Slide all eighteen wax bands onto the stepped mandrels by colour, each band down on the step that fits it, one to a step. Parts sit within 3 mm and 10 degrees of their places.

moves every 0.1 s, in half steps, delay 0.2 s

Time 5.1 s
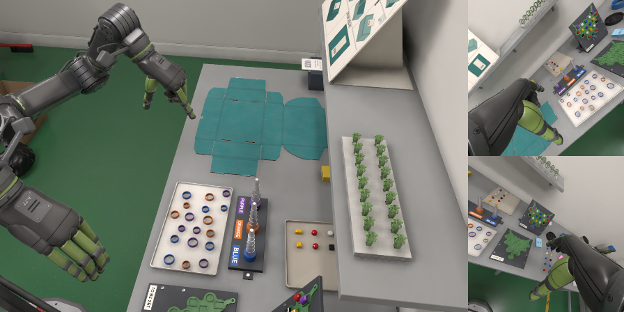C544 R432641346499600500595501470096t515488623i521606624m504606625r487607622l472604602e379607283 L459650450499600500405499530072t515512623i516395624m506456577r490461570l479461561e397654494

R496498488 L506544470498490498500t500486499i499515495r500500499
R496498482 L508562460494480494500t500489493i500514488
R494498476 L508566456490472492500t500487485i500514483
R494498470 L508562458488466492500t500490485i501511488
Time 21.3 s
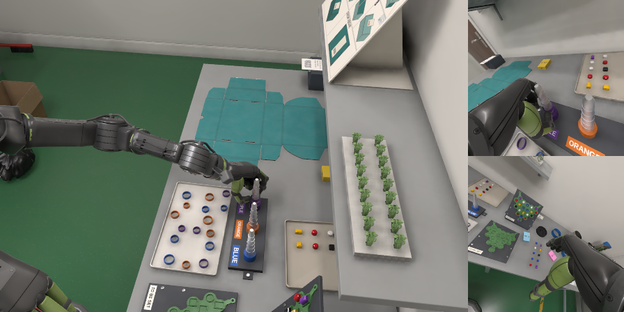C544 R429641320499600500595501470096t515488623i521606624m504606625r487607622l472604602e366614265 L511713436532593482422514439011t517472606i518435609m506456569r490459560l478460555e411686469

L426462508498500504500m500500504
L432472484496500506500m500500504r500499503
L448490450496500508500i500499500m500500503r500500502l500500502
L460504422498500508500r500500502
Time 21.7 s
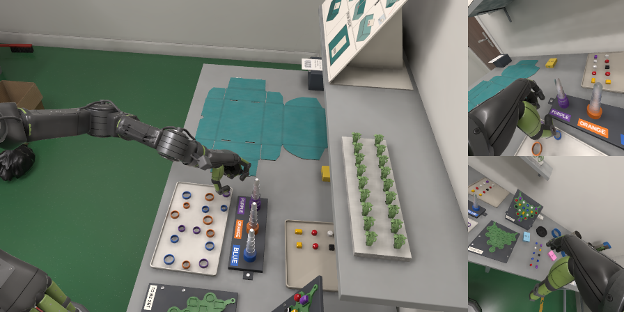C544 R429641321499600500595501470096t515488623i521606624m504606625r487607622l472604602e366614265 L497705439531593481422513438022t516479606i517427608m506456572r490459562l478460556e405682480

L468516406498500508500
L472524406496500508500r500500502
L472530408496500506500l501501501e524528444
L472532408496500506500r500501501
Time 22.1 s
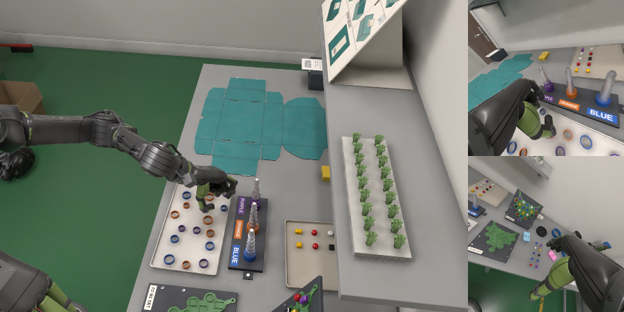C544 R429641320499600500595501470096t515488623i521606624m504606625r487607622l472604602e366614265 L488708422525594479422507438022t516479606i517427608m506457574r490459564l478460558e407686474

L472534410496500508500
L474536414496500508500l500500501
L480532428
L484526444
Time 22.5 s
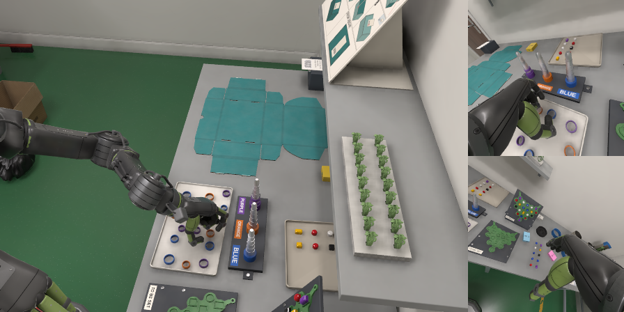C544 R429641321499600500595501470096t515488623i521606624m504606625r487607622l472604602e366614265 L482715402520595476422501438022t516479606i517427608m506457574r490460566l479461559e412693461

L488518464500500502500
L492512482
L496506492
hold
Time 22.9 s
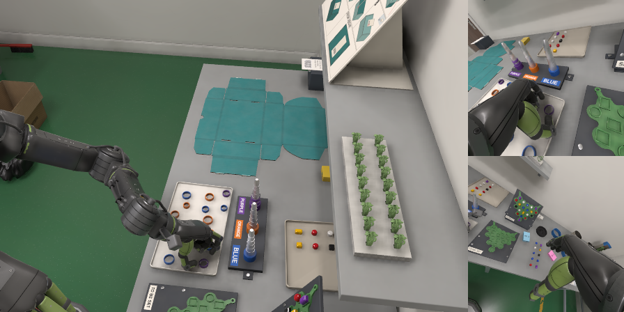C544 R429641320499600500595501470096t515488623i521606624m504606625r487607622l472604602e366614265 L479721391518595476422499438022t516479606i517427608m506457574r490460566l478461560e413697451

hold
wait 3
L500498502
hold
hold
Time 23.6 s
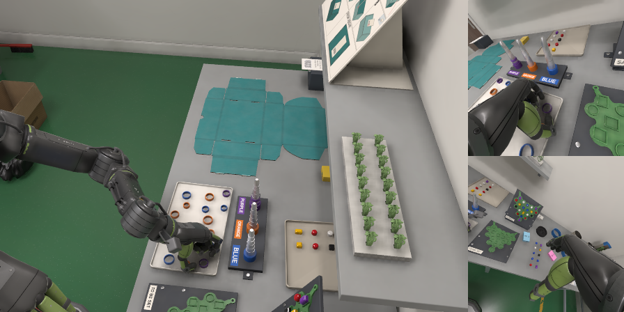C544 R429641320499600500595501470096t515488623i521606624m504606625r487607622l472604602e366614265 L479722391518595476422499438022t516479606i517427608m506457574r490460566l478461560e413698450

hold
L500506500t501495500i500505500
L502512500e500498504
L500510500i501505500
L500502502i500505500
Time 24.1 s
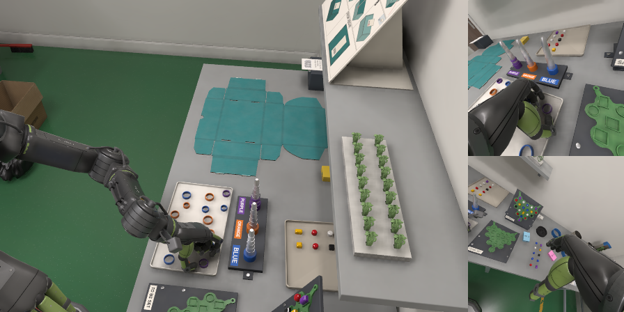C544 R429641320499600500595501470096t515488623i521606624m504606625r487607622l472604602e366614265 L480722391518595476422499438021t516478606i517428608m506457574r490460566l478461560e413698451

Lt500499500i501505500
Lt499503500i500505500
Li500505500
Li500505500
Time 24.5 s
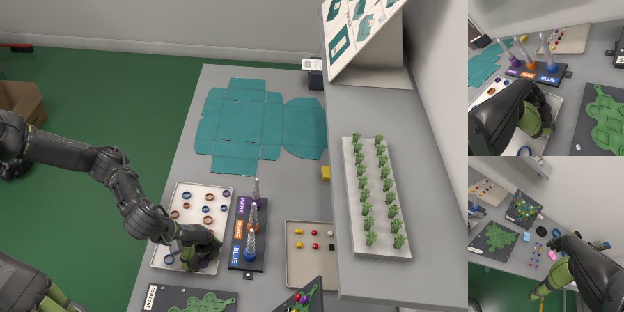C544 R429641320499600500595501470096t515488623i521606624m504606625r487607622l472604602e366614265 L480724391518595476422499438013t517474607i517435608m506457574r490460566l478461560e413697451

Li501505500
Lt500501500i501505500
Li501505500
Lt500499500i500501500
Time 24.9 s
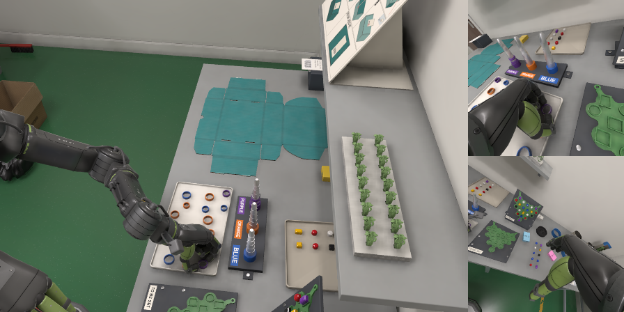C544 R429641320499600500595501470096t515488623i521606624m504606625r487607622l472604602e366614265 L480724391518595476422499438013t517477606i518440608m506457574r490460566l478461560e413697451

L498492500t500497499i500501498m500500498r500500498l501500498
L502484504m500500497r500500497
L512470518t500497499i500503498m500500497l501500497
L524458534m500500497r500500497
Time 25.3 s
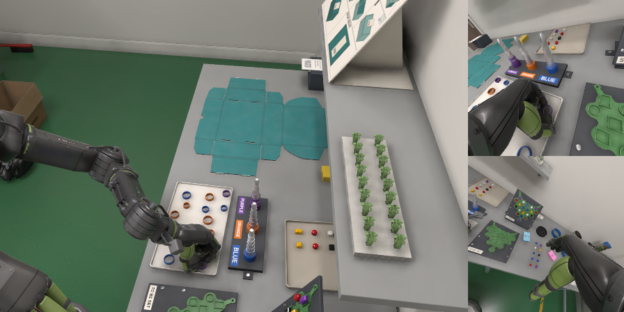C544 R429641320499600500595501470096t515488623i521606624m504606625r487607622l472604602e366614265 L480724391518595476422499438012t517477606i519442608m506456574r490460565l478461559e413697451

L536448552500500498500r500499498l500500498
L546440568m500500498r500499498l500499498
L550438572502500498500
L550436572502500498500
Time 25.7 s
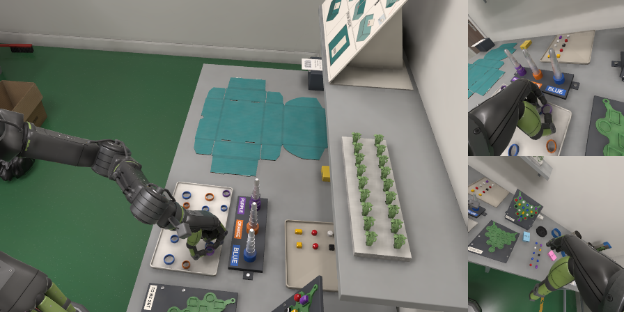C544 R429641320499600500595501470096t515488623i521606624m504606625r487607622l472604602e366614265 L485716398519595476422500438011t517475606i518441608m506456570r490460562l479460556e415693455

L548438572502500498500e512456530
L550440572502500496500
L550444572
L550450572502500498500
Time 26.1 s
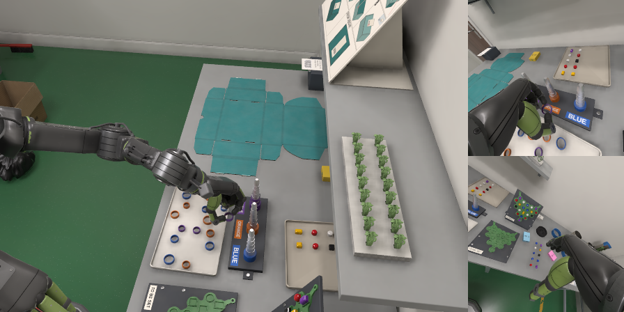C544 R429641320499600500595501470096t515488623i521606624m504606625r487607622l472604602e366614265 L497702414520595477422501438011t517475606i518441608m507456569r490459561l479460555e417684462

L544466564
L536480554
L524494536500500498500
L514500520
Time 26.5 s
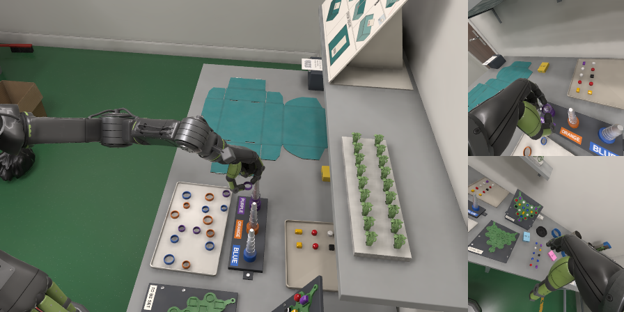C544 R429641321499600500595501470096t515488623i521606624m504606625r487607622l472604602e366614265 L508693430521595478422503438011t517475606i518441608m507456569r490459561l479460555e419677465

L506502508
L500500504
L498498500
hold
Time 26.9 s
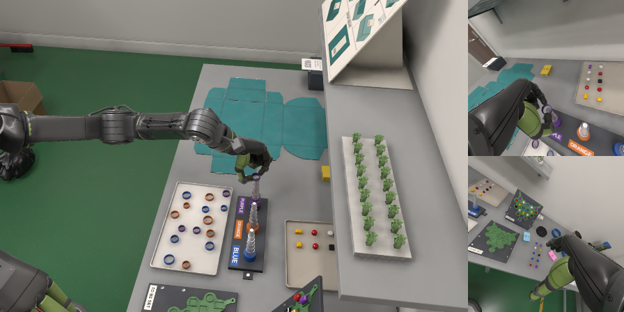C544 R429641321499600500595501470096t515488623i521606624m504606625r487607622l472604602e366614265 L513693436521595478422503438011t517475606i518441608m507456569r490459561l479460555e419676465

hold
hold
hold
L496496496
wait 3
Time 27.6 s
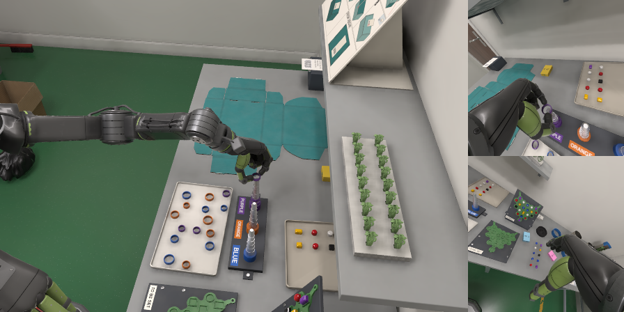C544 R429641321499600500595501470096t515488623i521606624m504606625r487607622l472604602e366614265 L513693436522595478422503438011t517475606i518441608m507456569r490459561l479460555e419676465

L500504502
L502514504
L502530502
L500542500
L498550498
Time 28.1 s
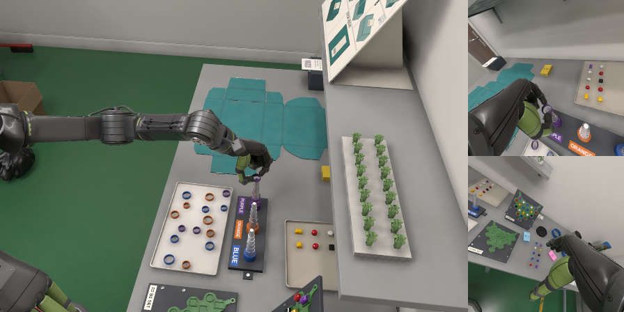C544 R429641321499600500595501470096t515488623i521606624m504606625r487607622l472604602e366614265 L513694436522595478422503438011t517475606i518441608m507456569r490459561l479460555e419677465

L498548498e490516504
L498538498
L496524500
L496514498
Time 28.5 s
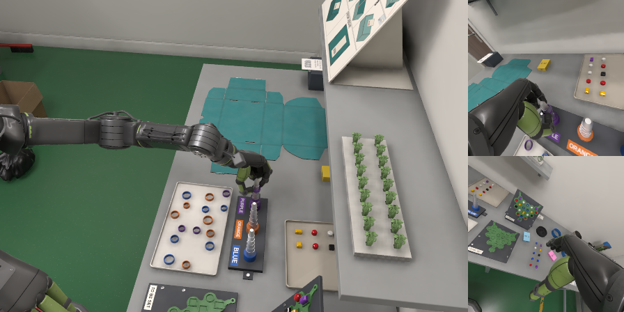C544 R429641321499600500595501470096t515488623i521606624m504606625r487607622l472604602e366614265 L513705436521595478422503438011t517475606i518441608m507456569r490459561l479460555e417681466

L498508498
hold
hold
hold
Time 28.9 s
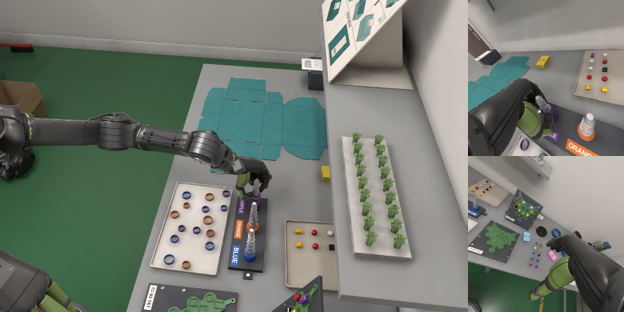C544 R429641321499600500595501470096t515488623i521606624m504606625r487607622l472604602e366614265 L513710436522595478422503438011t517475606i518441608m507456569r490459561l479460555e416682466

Lt500499500i501502499
L494498502t500501500i500501500
L486494510t500502500i500498500
L476492516t499505500i499496500
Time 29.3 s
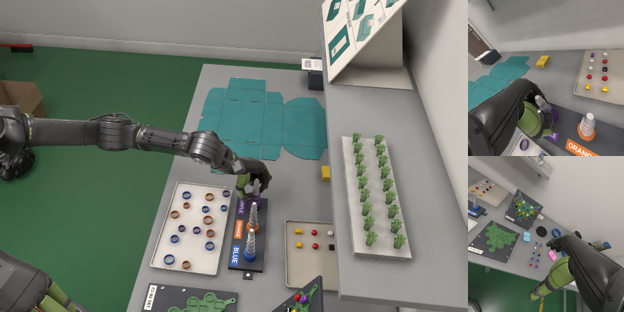C544 R429641321499600500595501470096t515488623i521606624m504606625r487607622l472604602e366614265 L513710436521595478422503438011t517475607i518441608m506456569r490459561l479460555e416682466

L458492508500502498500t499509502i498484499m500500501r500500501l500500501
L440496494500506498500t499506500i498486499m500500503r500500502l500501502
L428510476496514498500t500501499m500500504l500502503
L424526462494522496500t500498499m500500504r500500502
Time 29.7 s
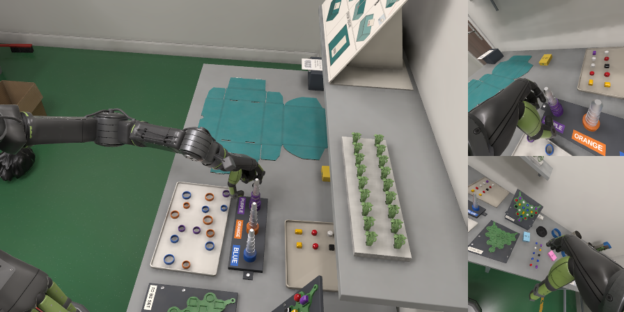C544 R429641321499600500595501470096t515488623i521606624m504606625r487607622l472604602e366614265 L507709438522595477421504439023t516482607i517431608m506456569r490459561l478460555e412683471

L424534454494526494500r500500502l500500502e448504546
L428536454494526496500r500500502l501500502
L440532462494522498500m500500501r500500502
L454526472496514498500i500501500
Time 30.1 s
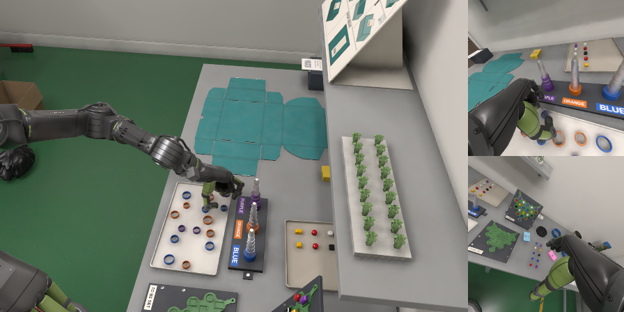C544 R429641321499600500595501470096t515488623i521606624m504606625r487607622l472604602e366614265 L490715430521593470412505452025t516481607i516425608m506457573r490459564l478461558e401684481

L470520482498506498500
L482514490
L492506494
L496502498
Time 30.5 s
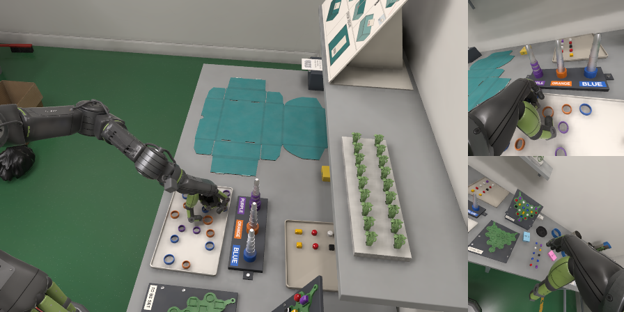C544 R429641321499600500595501470096t515488623i521606624m504606625r487607622l472604602e366614265 L481721424520592466409505460025t516481607i516426608m506457574r490459565l479461560e395685485

hold
hold
hold
L498504500t501496500i501505500
L498510500
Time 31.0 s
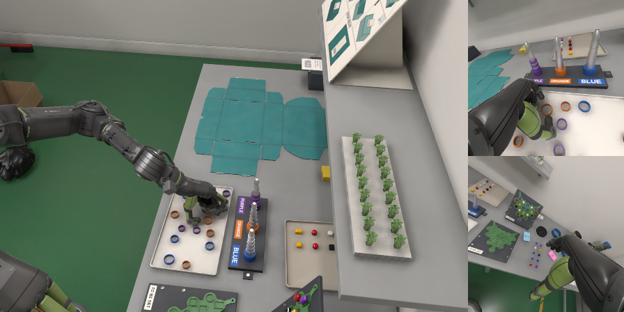C544 R429641321499600500595501470096t515488623i521606624m504606625r487607622l472604602e366614265 L481722424519592466409505460025t516481607i516426608m506457574r490459565l479461560e394686486

L498510500i501505500
L498504500t500498500i500505500
Lt500497500i500505500
Lt500497500i500505500
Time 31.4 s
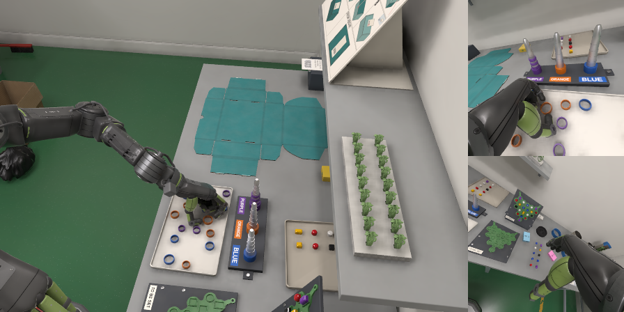C544 R429641321499600500595501470096t515488623i521606624m504606625r487607622l472604602e366614265 L481724424519592466409505460018t517477607i517431608m506457574r490459565l479461560e394686485

Lt500496500i500505500
Lt501496500i501505500
Lt500500499i500501499
Lt500499499i500501499m500500497r500500498l500499498
L498494498r500500497l500500497
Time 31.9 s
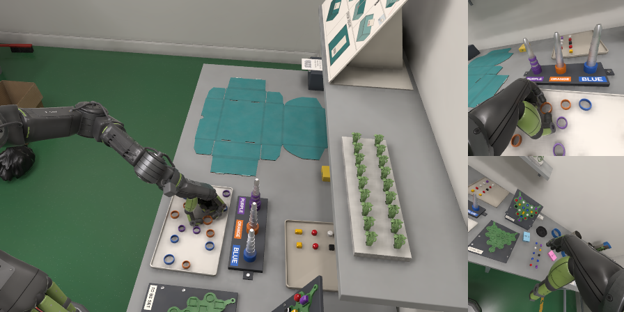C544 R429641321499600500595501470096t515488623i521606624m504606625r487607622l472604602e366614265 L481724424519592466409505460012t517474607i518437608m506457574r490459565l479461560e394686485

L500484498t500497499i500503499m500500497
L510466496500498500500m500500497r500500497l500500498
L518454492500492500500l500499498
L524452490500480500500i501504499m500500498
L526456490500468500500
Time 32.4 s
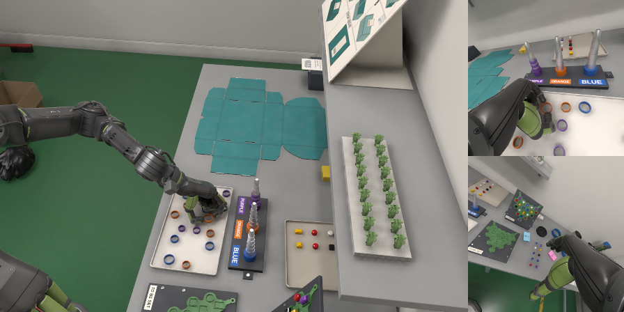C544 R429641321499600500595501470096t515488623i521606624m504606625r487607622l472604602e366614265 L482721424519592466409504459012t517473607i518436608m507456570r490459562l479461557e395686485

L524456490502464498500
L522458490502464498500
L520458490500464500500
L520458490500464500500
